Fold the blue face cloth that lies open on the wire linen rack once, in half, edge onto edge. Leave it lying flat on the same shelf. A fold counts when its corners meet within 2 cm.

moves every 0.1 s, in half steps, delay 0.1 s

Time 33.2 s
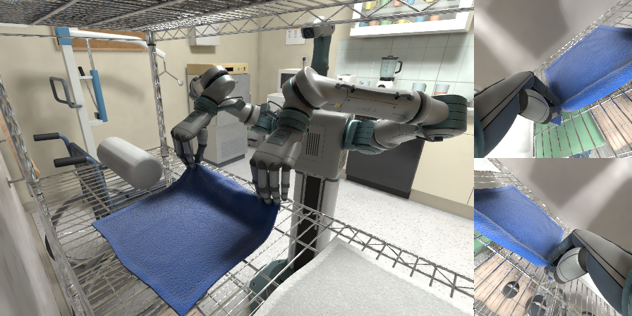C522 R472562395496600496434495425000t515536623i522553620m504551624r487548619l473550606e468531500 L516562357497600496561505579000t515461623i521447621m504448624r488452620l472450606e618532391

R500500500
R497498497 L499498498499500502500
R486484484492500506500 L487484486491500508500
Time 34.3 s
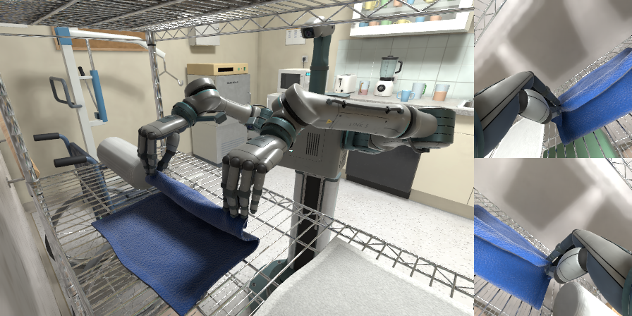C522 R453558374473592470440460431000t515537623i522553621m504551624r487547619l473550606e468536492 L499558337474591469559541570000t515461623i521447621m504448624r488452620l472450606e610539388

R456544450 L464544459
R465538461 L470538467
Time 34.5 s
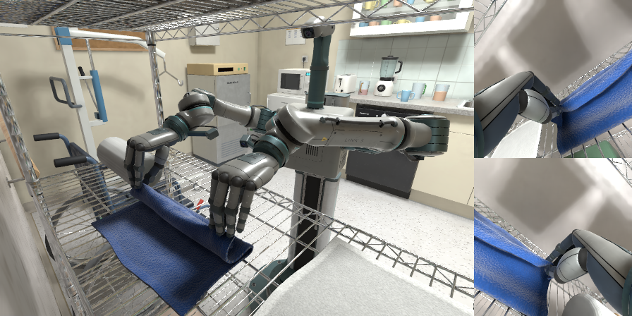C522 R447562367469588464443453433000t515537623i522553621m504551624r487547619l473550606e468540488 L494562332469588464558548566000t515461623i521447621m504448624r488452620l472450606e607543387

R475530472 L478528475
R488516484 L491514489
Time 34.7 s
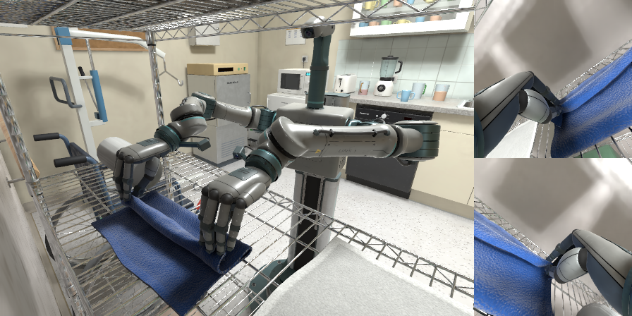C522 R443567363469588464443452433000t515537623i522553621m504551625r487547619l473550606e468542484 L490567328469588463558548566000t515461623i521447621m504448624r488452620l472450606e603545387

L499504498
R502498501498500501500 L502500501
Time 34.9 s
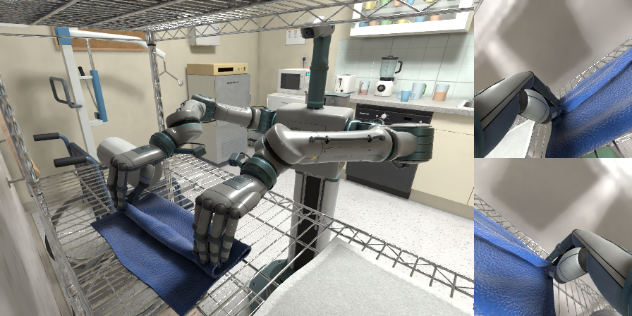C522 R441569361469588464443452433000t515537623i522553621m504551625r487547619l472550606e469543482 L489568326469588463557548566000t515461623i521447621m504448624r488452620l472450606e601546387

hold
hold
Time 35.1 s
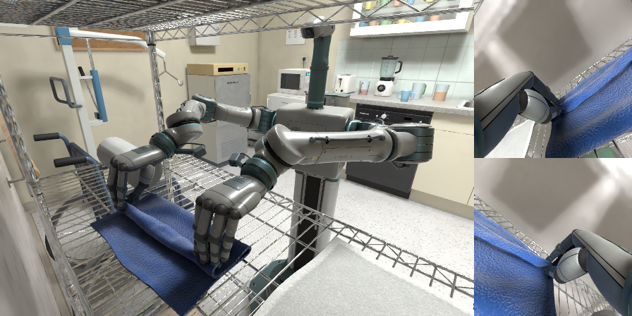C522 R441568361468587463443452434000t515537623i522553621m504551625r487547619l472550606e469543482 L489568326469588463557548566000t515461623i521447621m504448624r488452620l472450606e601546387

hold
hold
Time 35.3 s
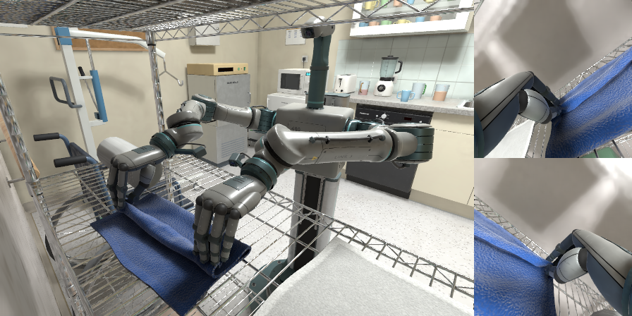C522 R441569361468587463443451434000t515537623i522553621m504551625r487547619l472550606e469544483 L489568326469588463557548566000t515461623i521447621m504448624r488452620l472450606e601546387

R500500500m501492496 L500500500
Rt501512495i499497499m501498498r500505501l499505501 L500502500t501488494i500503499m500502498r499495500l499495501
R498502499t501500498i499507502m500511501r500512501l498511502 Lt500501497i500493501m500490500r500489501l498488502
R500504500t500491499i499513502m500510498r499518501l499516502 L500504500t500511498i500486502m500486499r499482500l500484502
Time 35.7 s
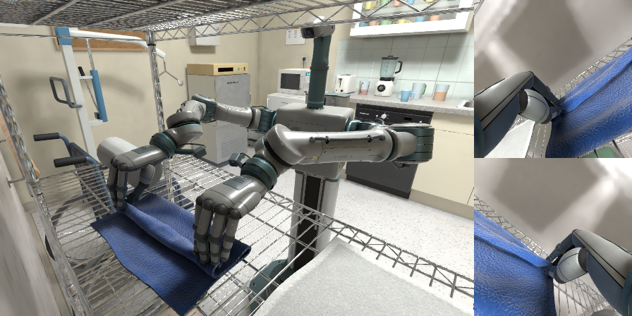C522 R441569361468587463443451434000t515538623i522554621m504552625r487548619l472551606e469544483 L489568326469587463557548566000t515461623i521447621m504448624r487451620l472449606e601546387

R500504500t500489500i499513502m500514499r500513500l501514501 L500504500t499514500i499486502m500487500r500488500l501489501
R499502498t500489500i500509501m500509498 L497504497t499511501i500491501m500492499r501493499l501492500
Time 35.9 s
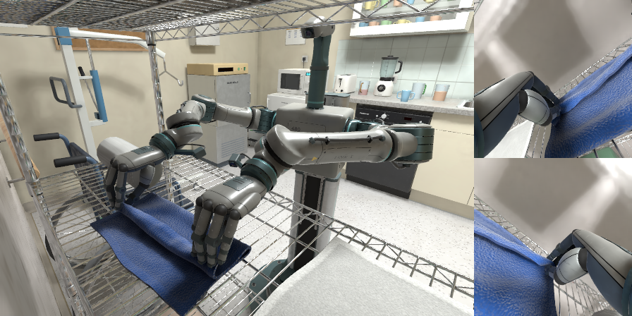C522 R441569361468587463443451434008t515536622i521560622m504559625r487558620l471560608e469544483 L489569326469588463557548566006t516462621i521441622m504440624r487442620l471440608e601547387

R492502491497500503500t500496500i500503500r501505499l501505500 L488502484497500503500i500497500r501495499l501495500
R485500481495500505500m500501500 L475500472494500507500
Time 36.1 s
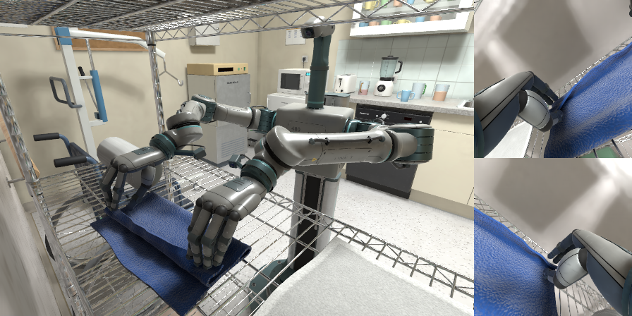C522 R441569361468587463443451434023t515528622i521567623m504566623r487565620l472567608e469544482 L489569326469587463557548566024t515472622i521433623m504434624r487436620l472434608e601547387

R480502476492500506500 L469500464491500508500
R480496476491500508500l500501500 L469496464491500508500l500499500
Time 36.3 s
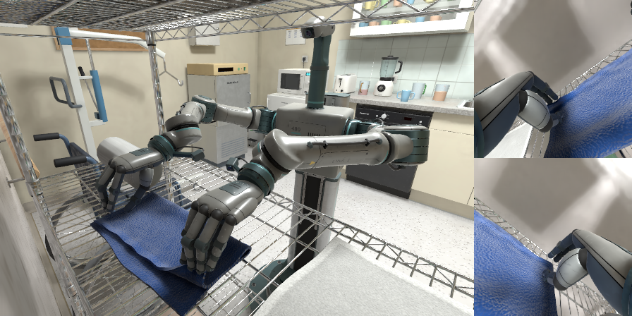C522 R440569360467586462444450435026t515527622i521568623m504568623r488567620l472569608e469545481 L487569324467587462557550565025t515472622i521432623m504432623r488433619l473431608e598548388

R489478488497500503500 L481478480497500503500l499498500
R501456502503500497500e505490495 L498456499502500499500
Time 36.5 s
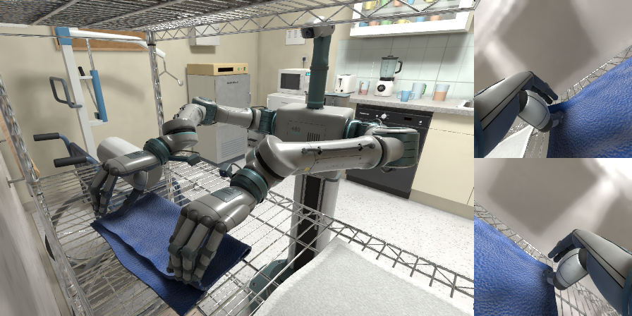C522 R437569356464584459445445436025t515527622i521567623m504567623r488568619l472570608e470546479 L483569319464584459555554564026t515473622i521432623m504432623r488432619l473430608e593550389

R520438524506500493500e501476513 L521438522506500493500
R537438544509500492500 L538436542509500492500e538462498
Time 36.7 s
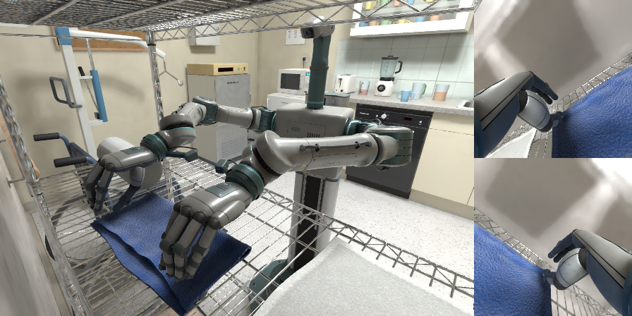C522 R437565356465585460445447436025t515527622i521568623m504567623r488568619l472570608e471544479 L482565319465584460555554564026t515473622i521432623m504432623r488432619l472429608e591548390

R550446558510500493500 L550446558511500491500e557462496
R556464566513500491500 L556464566511500491500e564464495
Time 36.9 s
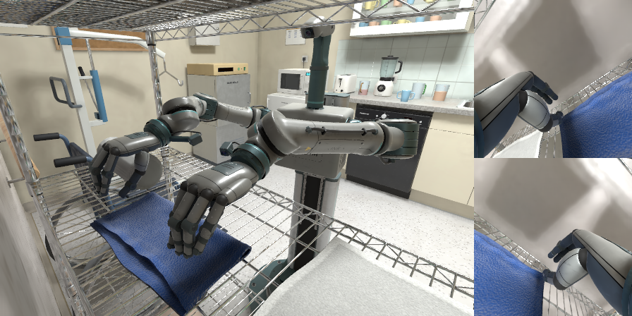C522 R441558360467587462443450435025t515527622i521568623m504567623r488568619l472570608e470541482 L486558323467587462557550566026t515473622i521432623m504432623r488432619l472429608e595544390

R558478568513500491500 L558476566511500491500e567468498
R557488570511500491500 L559486569512500489500e564474502
